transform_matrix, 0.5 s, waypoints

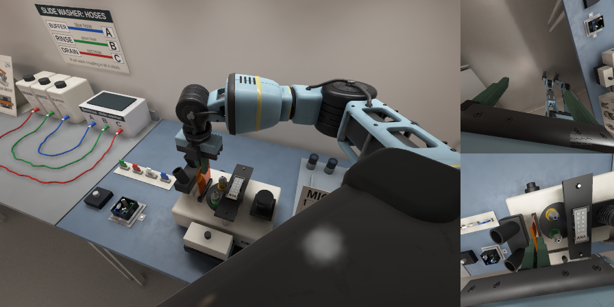R 489 -193 198, 0 0 -100, -78 -62 0, 3. L 348 326 406, 0 -1 -100, 0 -100 1, 110. Base. Head -32 44. Camera 102 -44 652, 61 -38 -69, -53 -85 0
right matrix: 0.623 -0.782 -0.002 0.489 -0.782 -0.623 0.001 -0.193 -0.002 0.001 -1.000 0.198; gripper: 0.003
left matrix: 1.000 -0.003 0.001 0.348 -0.003 -1.000 -0.005 0.326 0.001 0.005 -1.000 0.406; gripper: 0.110
base: 0.000 0.000 0.000
head: -0.559 0.768

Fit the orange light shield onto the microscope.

right matrix: 0.616 -0.788 -0.009 0.489 -0.788 -0.616 0.006 -0.191 -0.010 0.004 -1.000 0.187; gripper: 0.000
head: -0.561 0.770
